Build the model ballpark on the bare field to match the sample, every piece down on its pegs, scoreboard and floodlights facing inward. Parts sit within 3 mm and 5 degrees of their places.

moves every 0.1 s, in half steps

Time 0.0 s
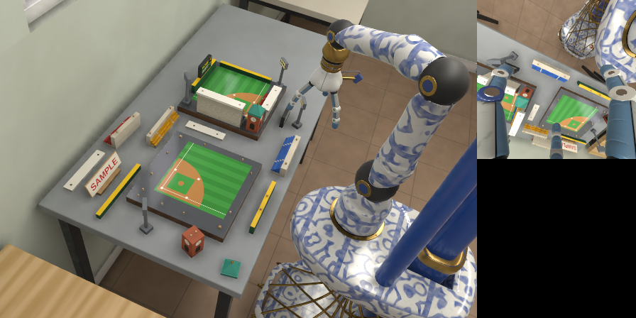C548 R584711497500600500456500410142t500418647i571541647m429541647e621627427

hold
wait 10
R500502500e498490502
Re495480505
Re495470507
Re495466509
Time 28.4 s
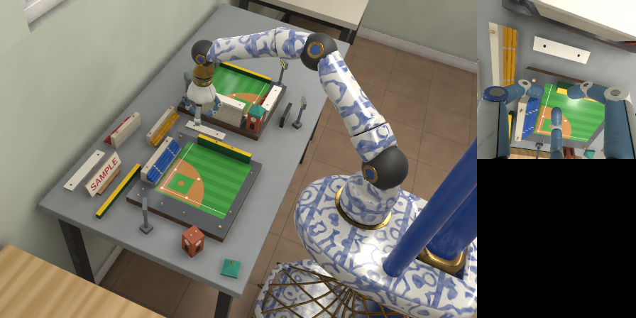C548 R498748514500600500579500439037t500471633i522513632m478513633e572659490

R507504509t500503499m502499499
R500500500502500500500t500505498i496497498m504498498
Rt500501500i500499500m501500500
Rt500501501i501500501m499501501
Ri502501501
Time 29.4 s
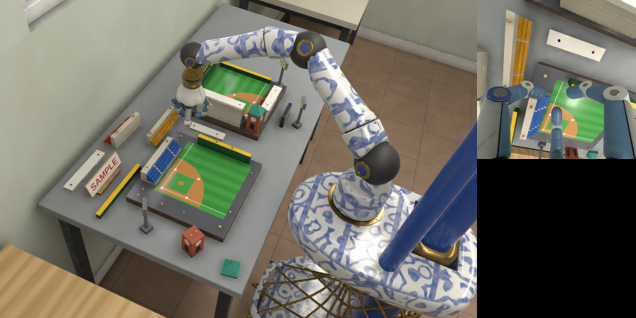C548 R490748511500600500582500443034t500475633i522512633m479513633e562659491

B536492554
B539492559
B541492562
B540492562
B539492559
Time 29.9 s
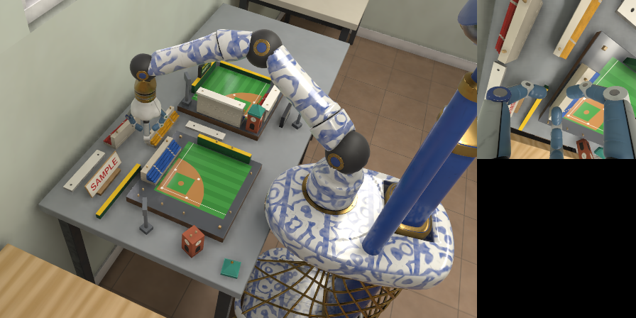C548 R455748489500600500593500463034t500475633i522512633m479513633e533659487

B536493554
B531494546
B524495537
B517496526
B510497515
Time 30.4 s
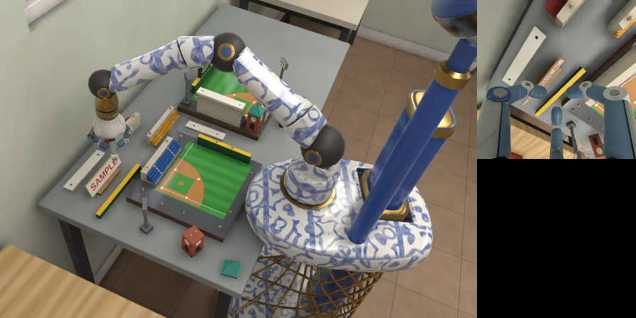C548 R436748471500600500597500478034t500475633i522512633m479513633e512659480

hold
hold
hold
R500500500
hold
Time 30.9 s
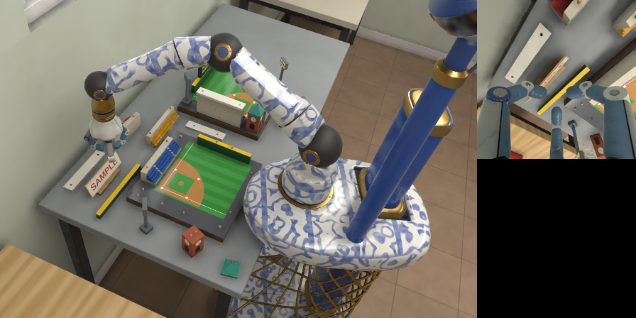C548 R434748468500600500598500479034t500475633i522512633m479513633e511659479

hold
hold
R502502525500504500500
R507504551500508500500
R509506580500514500500
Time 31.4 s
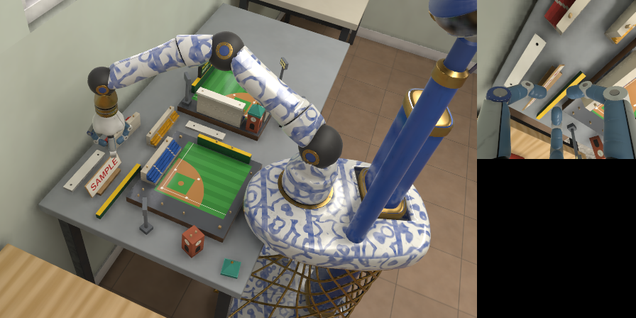C548 R435749476500600500597500475034t500475633i522512633m479513633e512660481

R510508596500516500500
R512510609500518500500
R512514611500518500500
R511518607500518500500
R510520600500518500500
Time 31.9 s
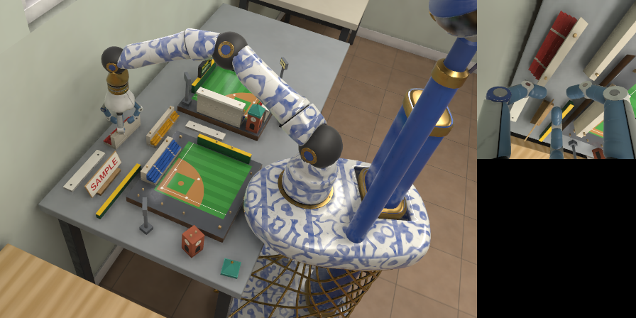C548 R437752501500600499592500461034t500475633i522512633m479513633e515666491

R509522578500514500500
R507522551502508500500
R502514525502504500500
hold
hold
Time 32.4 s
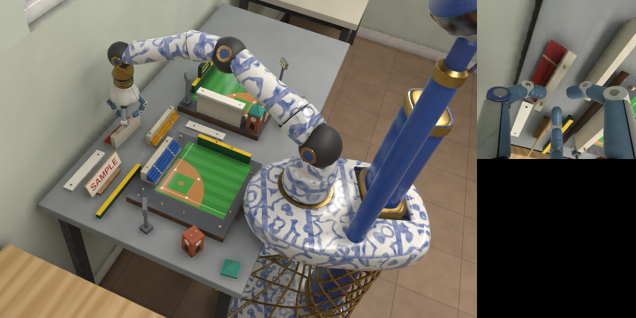C548 R439756513500600499589500455034t500475633i522512633m479513633e515671494

hold
hold
R498506500
R498514500500500502500
R498522500
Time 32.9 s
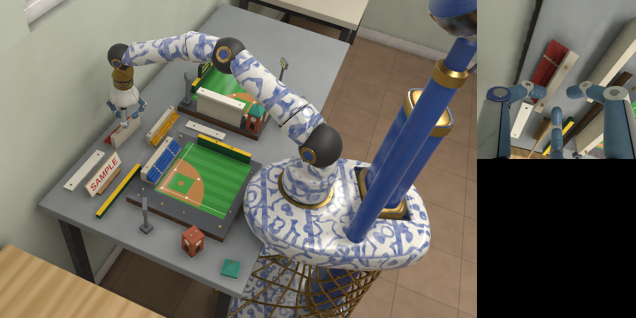C548 R438758513500600500589500455034t500475633i522512633m479513633e515672494

R498526500
R498528500
R498530500
R500528500
R500522500
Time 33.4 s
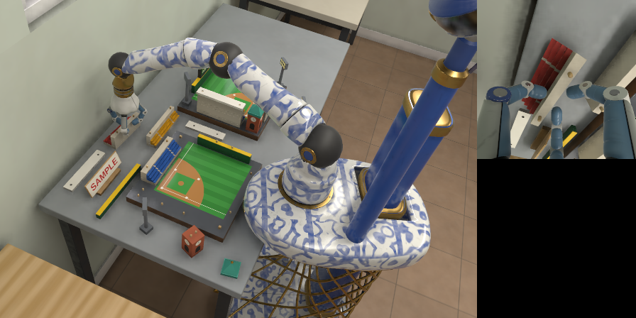C548 R438766513500600500589500455034t500475633i522512633m479513633e513676495

R500514500
R500508500
hold
R500502500
hold
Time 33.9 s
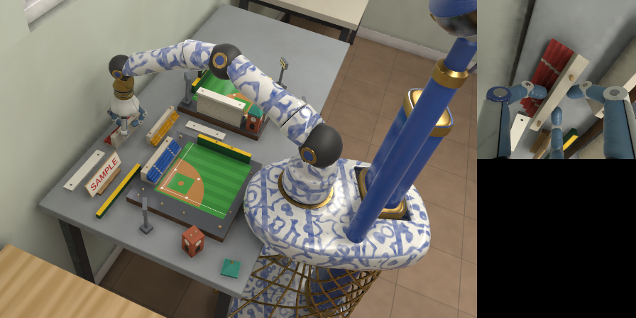C548 R438767513499600500589500455034t500475633i522512633m479513633e513677495

hold
Rt500504500i498499500m502498500
Rt500509500i493496500m507495500
Rt500512500i490494500m510494500
Rt500507500i492496500m507496500
Rt500499498i500500498m500499498
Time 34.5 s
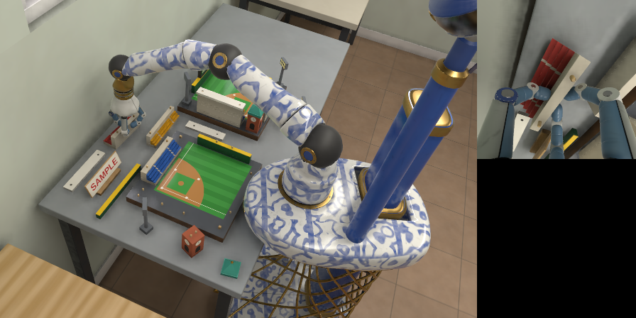C548 R438767513499600500589501455020t500482634i515510634m485510634e513677495

Rt500500496i499498496m501497496
Rt500503495i498497495m503496495
Ri498497498m502497497
Rt500506498i497496499m504496498
Rt500506498
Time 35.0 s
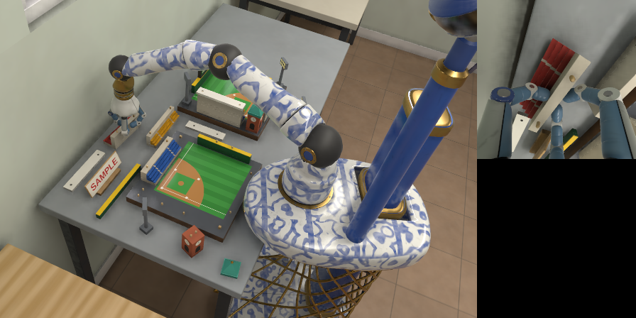C548 R438768513499600500589500455020t500481632i514509631m486509631e513677495

hold
Rt500506497i498495498m502495498
hold
hold
R500496500
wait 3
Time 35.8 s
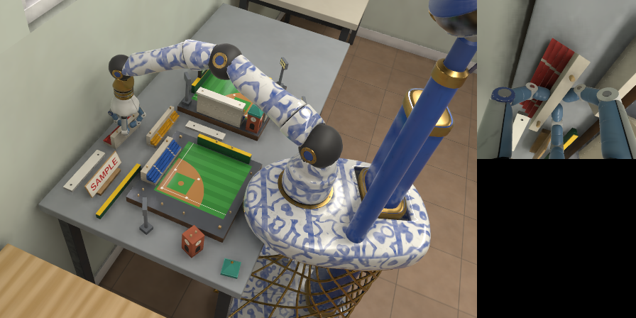C548 R438767513499600500589500455019t500481633i514509631m487509631e513677495

R505472495500504502500
R510442485500508502500
R521420465500520500500t500506496i499495498m501495498
R533418442500532498500e534412487
R542426423500540498500
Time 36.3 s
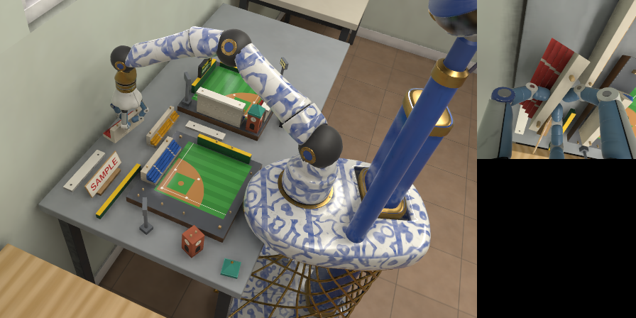C548 R442754506499600500582501443019t500481632i514509631m487509631e518663493

R549440414498546498500
R552454409498550498500m500494498
R552464407498552498500
R555474403498552498500
R555480403496554497500
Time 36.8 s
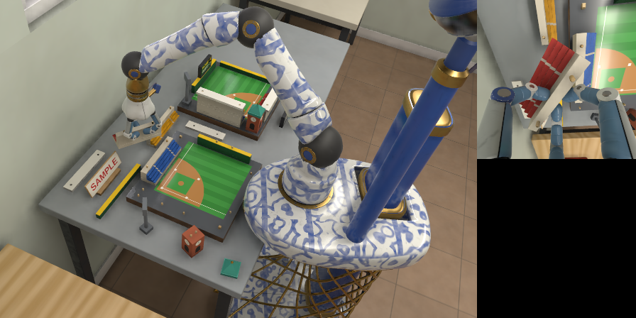C548 R453743485499600500554501416019t500481632i514509631m486508631e528641482

R555488403496554497500
R555494403498554498500
R555500401498554500500
R555506401498552500500
R557514403496552497500
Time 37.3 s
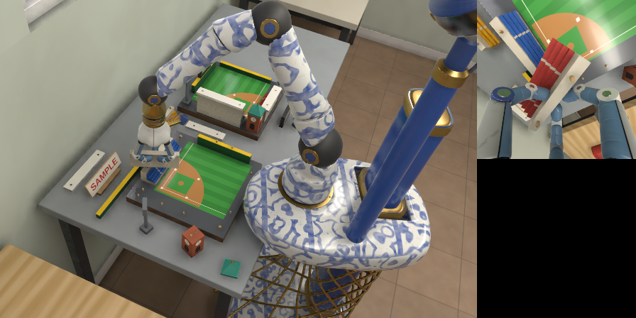C548 R468741460499600500508500400019t500480632i514509631m486508631e534629467

R554522407496552497500
R549538410498550500500
R544550422498542500500
R532554446498530500500
R518550470498516500500
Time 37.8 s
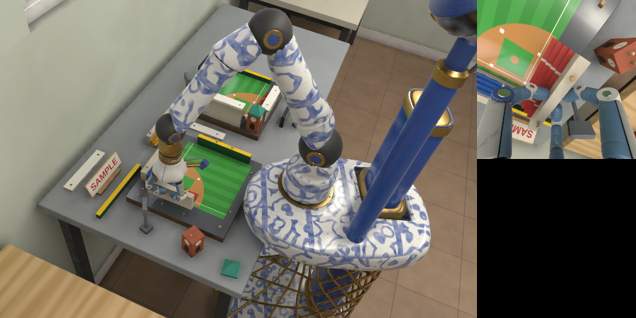C548 R481752436499600498464498407019t500480632i514509631m486508631e532627455

R508530487
R501510496500502500500
hold
hold
R500498500
R498500498500496500500
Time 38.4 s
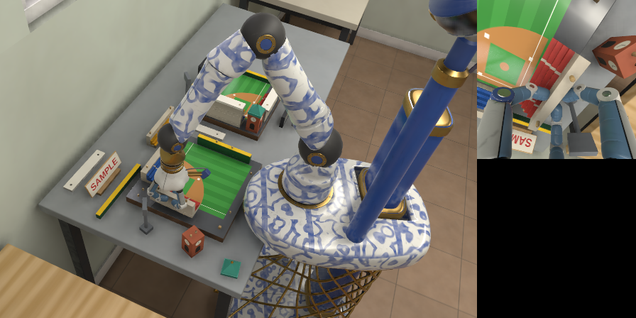C548 R482756434499600498461498408019t500480632i514509631m486508631e529629454

R497504495502494500500
R497508495
R498510498
R500510500
R500510500
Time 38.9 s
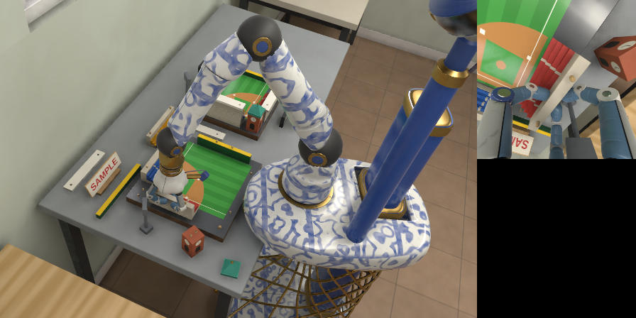C548 R482759434499600499463499407019t500480632i514509631m486508631e527630453

R500510498
R500510500
R500510500
R500508500
R500506500
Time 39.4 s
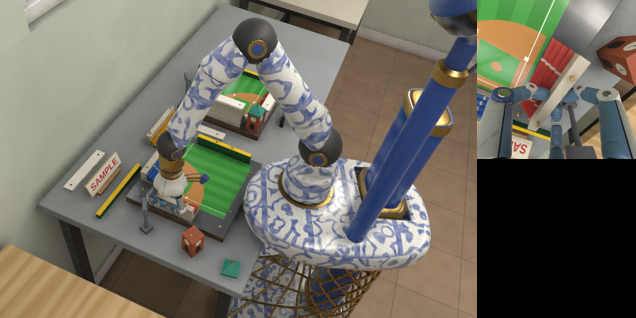C548 R481761433499600499463499407019t500480632i514509631m486508631e525631453

Rt500507496i500495499m500495500
R500498500
hold
R500500500
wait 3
Ri499496498m500497498
R500504500t500503498i500498499m500498499
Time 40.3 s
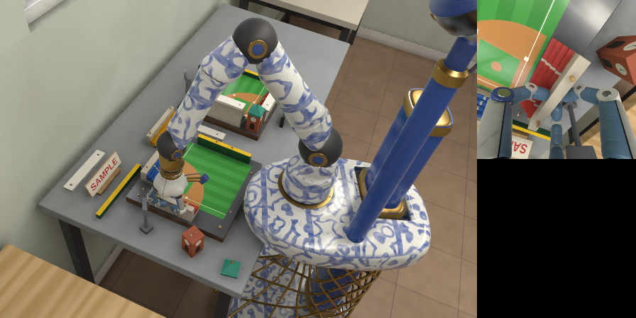C548 R481761433499600499463499407019t500480632i514509631m486508632e525631453

Rt500499500i501500500m499500500
R500502500
Rt500498501i502501501m498501501
Rt500498500i503501500m497501500
Rt500496500i504502500m496502500
Rt500495500i506503501m493504501
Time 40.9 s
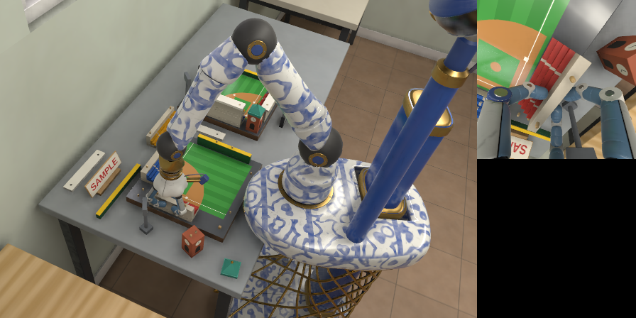C548 R481762433499600499463499407026t500476632i517510631m483510632e525632453

Rt500497500
Rt500499500
R500484502
R500458502t500501500
R497438518500508500500i501500500
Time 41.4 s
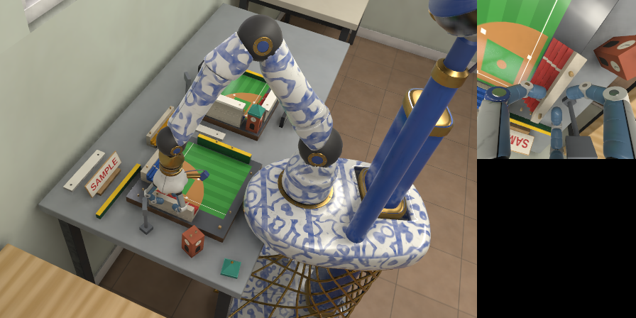C548 R481756434499600499463499407034t500474632i521513632m478513633e527630453

R492436543500522498500
R486446571500536498500
R482464592500546498500
R479480604500552500500
R478492608500554500500
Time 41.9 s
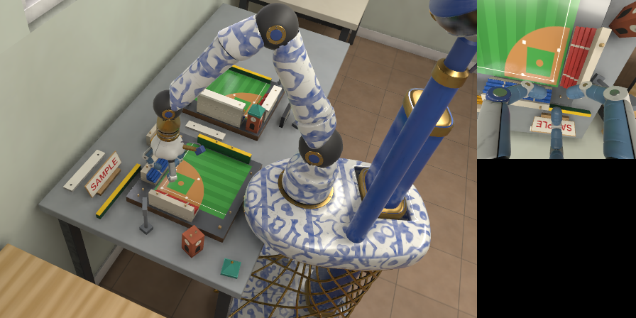C548 R477746456499600499431499427034t500475632i522513632m478513633e536625459

R478498608500554498500
R478504608500554498500
R478508608502554500500
R480512606502554500500
R480514606502554500500
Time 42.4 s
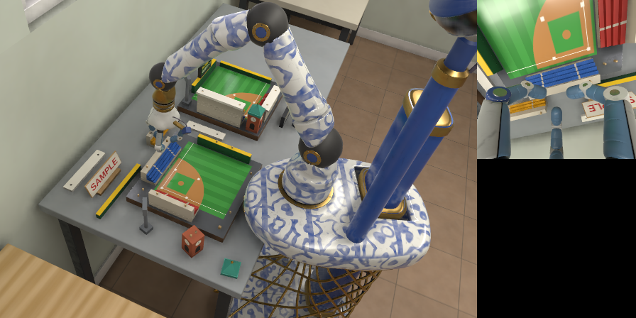C548 R471748484500600499405500469034t500475632i522512632m478513633e532630468

R478516606502554500500
R478518608502554500500
R478522608502554500500
R479524604502552500500
R481526600502550500500
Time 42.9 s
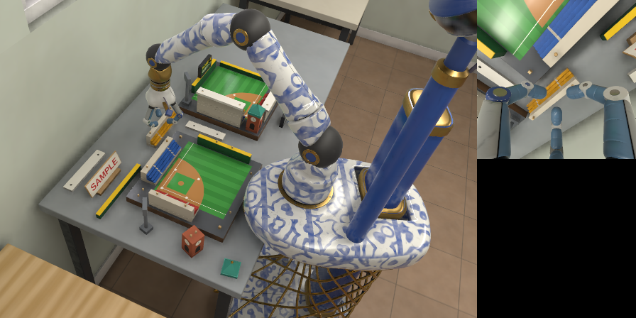C548 R466753512501600499402501517034t500475632i522512632m478513633e524642479

R483528586502544502500
R487528565502534502500
R492520539502520502500
R496510516
hold
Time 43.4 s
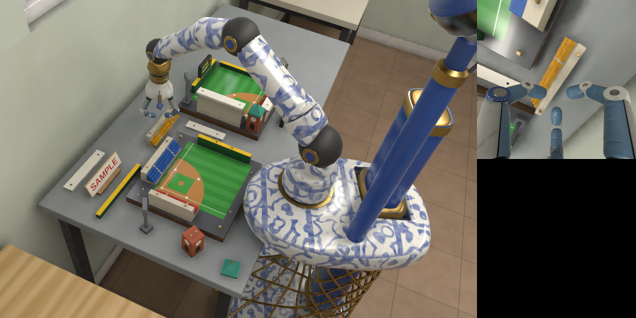C548 R463758524500600499407500538034t500475632i522512632m478513633e520651486

hold
R500498500500500500500
hold
R500500500
R498504500
R496510499
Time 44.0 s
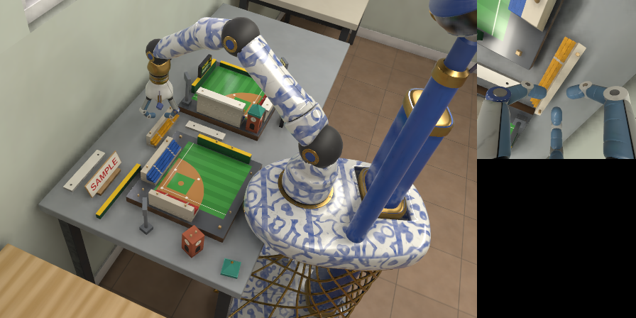C548 R463758524500600499407500538034t500475632i522512632m478513633e520651486

R494518501502500498500
R494524501
R496528501
R500530500500502500500
R502528500
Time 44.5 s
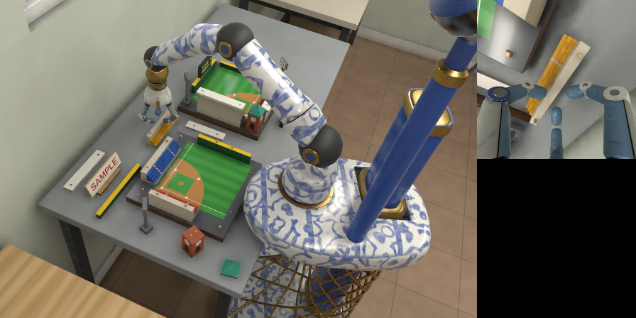C548 R462766524501600500408501539034t500475632i522512632m478513633e517656486

R500524500
R500518500
R500512500
R500506500
hold
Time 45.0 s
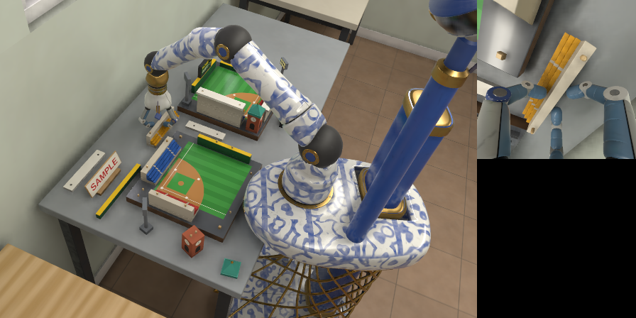C548 R462769524501600500408501539034t500475632i522512632m478513633e516658487

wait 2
Rt500506500i495497500m505497500
Rt500511500i490495500m510494500
Rt500511500i490494500m510494500
Rt500502500i496498500m504497500
Rt500498498i501499498m500499497
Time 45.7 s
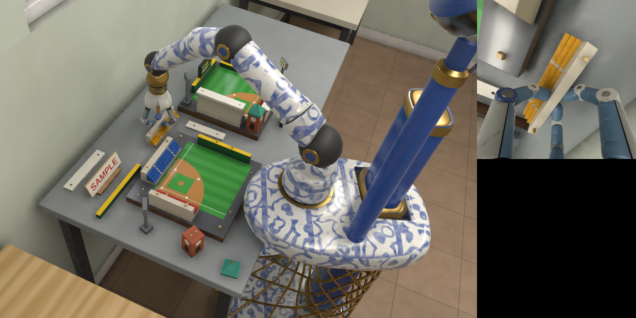C548 R462769524501600500408500539019t500482634i514509633m486509634e516658487

Rt500500496i499498496m501497495
Rt500503496i497497496m503497495
Ri498497498m502497498
Rt500506498i496496498m503497499
Ri497497499
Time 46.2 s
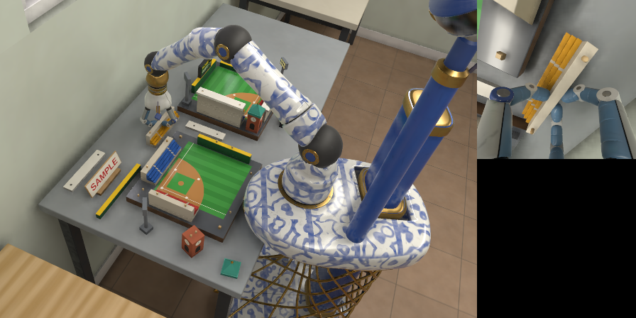C548 R462769524501600500408500539018t500481631i513508630m487508630e516658487

Ri497496499m503496499
hold
Rt500506497
R500486498
R501462496
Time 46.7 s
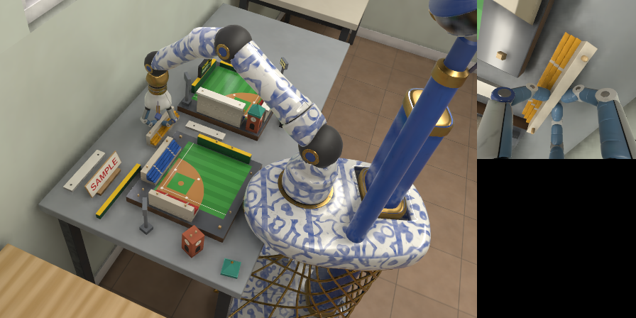C548 R462769524501600500408501539016t500481632i512508631m488508631e516657487

R500434484i499495498m501495498
R503412468
R502406446
R503414422500500500500
R504434402500500502500
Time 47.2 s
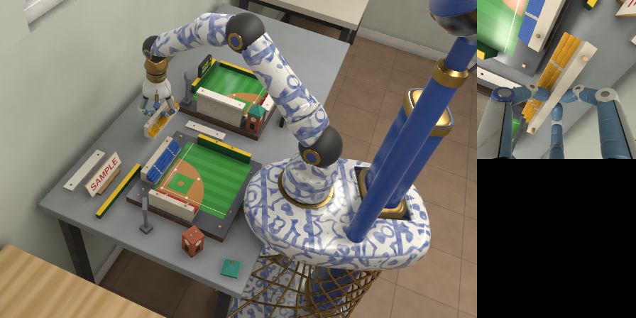C548 R463748514500600501408499539016t500481632i512508631m487508631e523642477

R506456390
R507478386
R509500386500500500500
R508518406i500494498m500495499
R505530436
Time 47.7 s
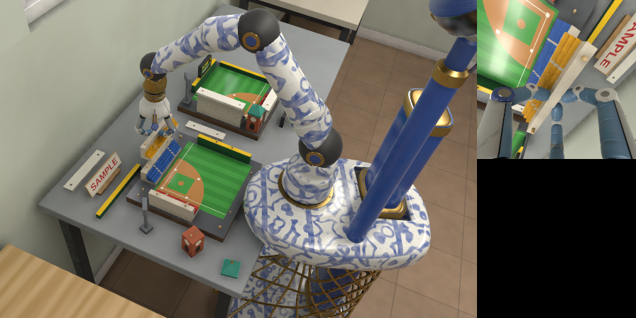C548 R465744485498600502408498539016t500481632i512508631m487508631e527632463

R503528466
R502516488
hold
hold
R500498500
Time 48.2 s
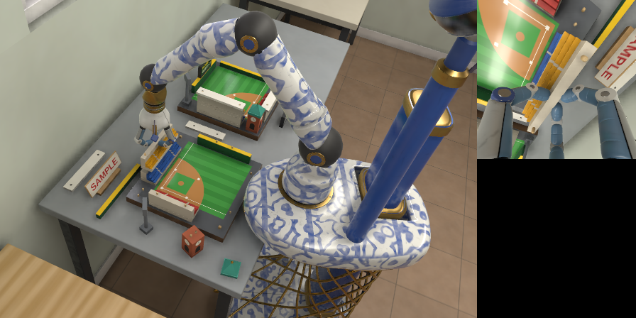C548 R465748481499600501408498539017t500481632i513508631m487508632e526633461

R500500500
R498502502504502503500
R495506503
R498508502
R500510500
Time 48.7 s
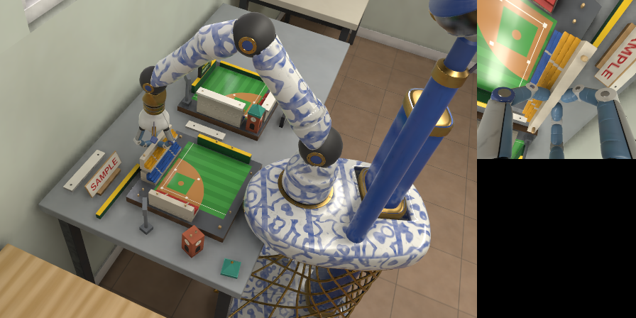C548 R464749482497600503408497539017t500481632i513508631m487508632e525633461

R500510500
R500510500
R500510500
R500510500
R500508500
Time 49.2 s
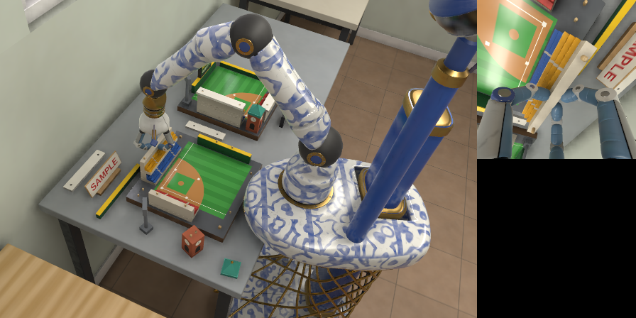C548 R464752482497600503408497539017t500481632i513508631m487508631e523635461

R500506500e499502506
Re501502506
R500498500
hold
hold
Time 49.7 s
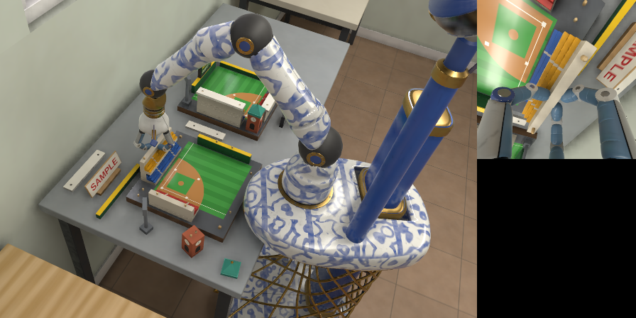C548 R464752482497600503408497539017t500481632i513508631m487508632e524635462

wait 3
R502502500t500504497i500497499m500497499
Rt500501500i500499500m500499500
Rt500499500i501500500m499500500
R500502500t500498500i502501500m498501500
Rt500497500m497501500
Rt500497500i503501500m497501500
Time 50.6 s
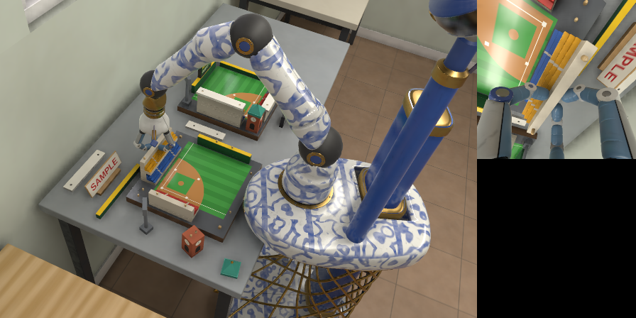C548 R464753482498600503408497539019t500479632i514509631m487509632e523635462

Rt500495500i506503500m493503500
Rt500497500i506503501m494503501
Rt500499500i505503501
R500496500m497501501
R498474500t500495501i507504501m494503501
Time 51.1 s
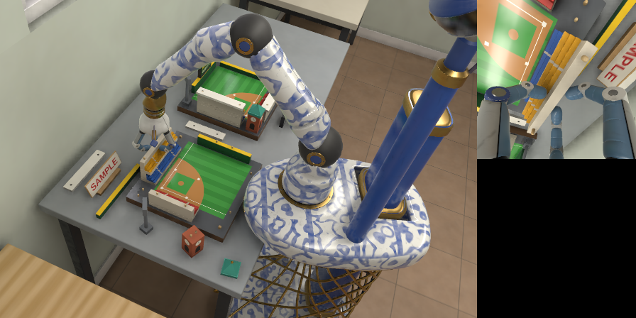C548 R464753482497600503408497539032t500475632i520512632m480512632e524635462

R492450497t500490504i511506506m489506505
R473432490500496500500t500487509i512507510m485509511
R448428482500492500500t500483513i513507512m484509513
R421442474500490498500t500482510i515508509m484509509
R402462467498486498500t500483505i517510505m485509504
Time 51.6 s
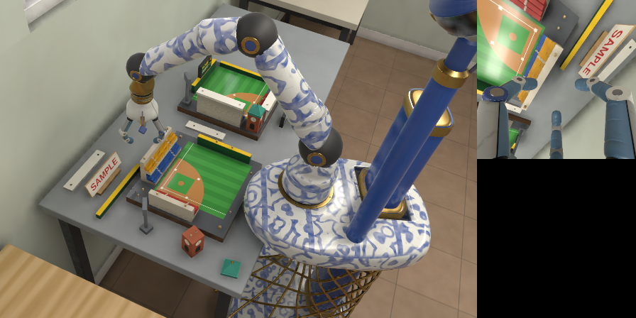C548 R454737478497600503406497535074t500455645i537522645m460523645e524633459

R390486462498484498500t500484501i518510502m484509501
R388506461498484500500t500482500i518510501m484510501
R390526462498486500500t500483500i517510500m483510500
R396544465498486500500t500479500i517510500m484509500
R410564469500486500500t500487500m488507499
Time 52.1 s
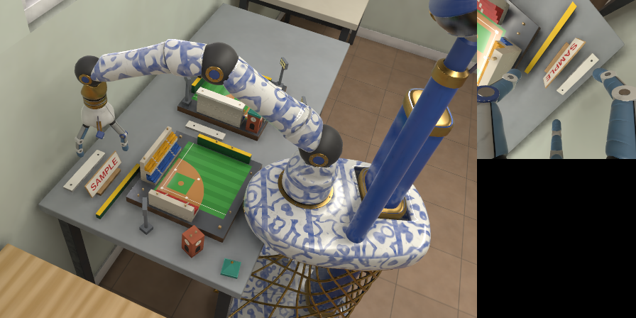C548 R427739468500600500403500522131t500428647i564537647m436537647e505656458

R429578477500490502500t500493500
R456574485500494502500t500495500i502501500
R479558493t500497500
R492534497
hold
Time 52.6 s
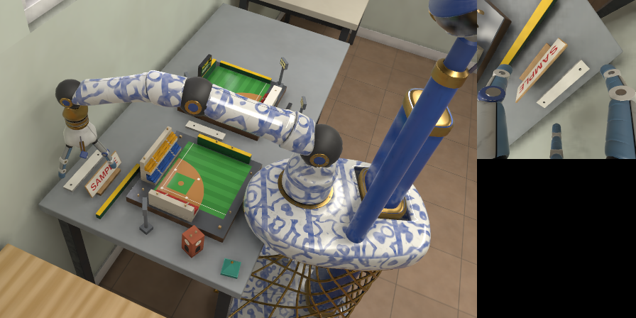C548 R416755465500600500401500517142t500417647i571541647m429541646e496677456

hold
hold
R500510500
R498522498
R496536497
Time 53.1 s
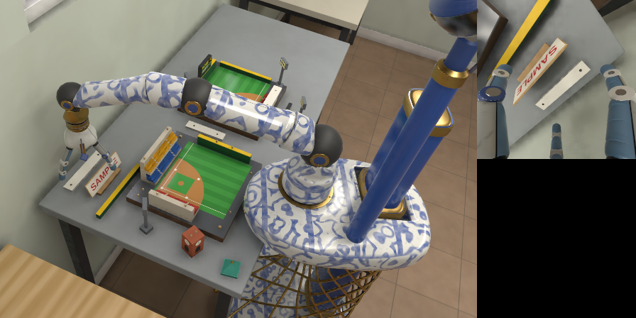C548 R416757465500600500401500517142t500417647i571541647m429541646e496678456

R496542497
R500546498
R500542500
R500538500
R498532500
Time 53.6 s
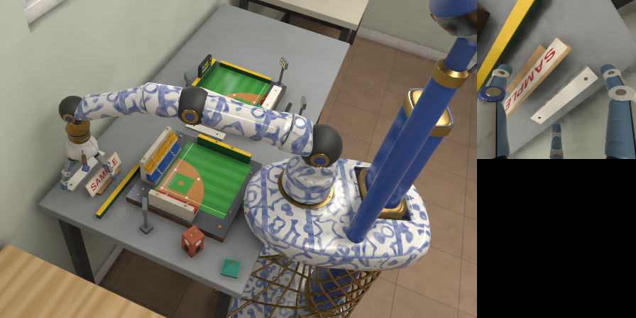C548 R416768464500600500401500517142t500418647i571541647m429541646e494684456

R500526500
R500518500
R500512500498498500500
R500510500
hold
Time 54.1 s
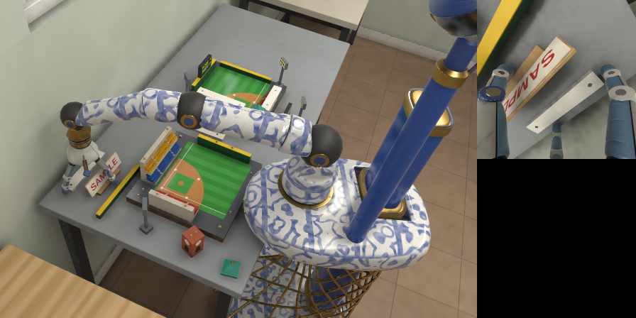C548 R416773464500600500401500516142t500417647i571541647m429541646e494688456

hold
hold
R503498505502502500500
R506498511
R510498516
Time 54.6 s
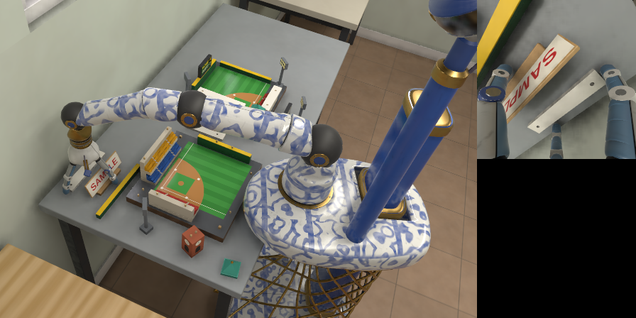C548 R416773465500600500401500517142t500418647i571541647m429541646e494687456

R513500520
R512500526
R514498530
R517500535
R519500537
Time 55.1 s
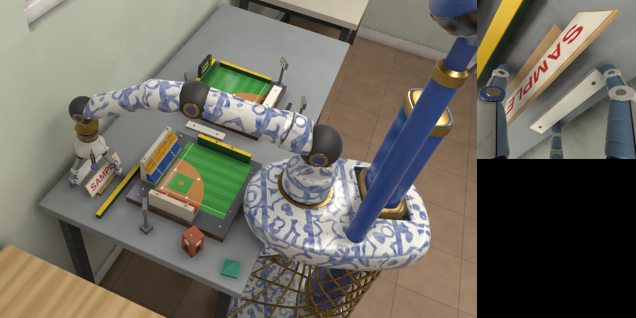C548 R420773472500600500401500517142t500417647i571541647m429541646e495682460

R521500539
R520498541
R522498542
R524500542
R526500540
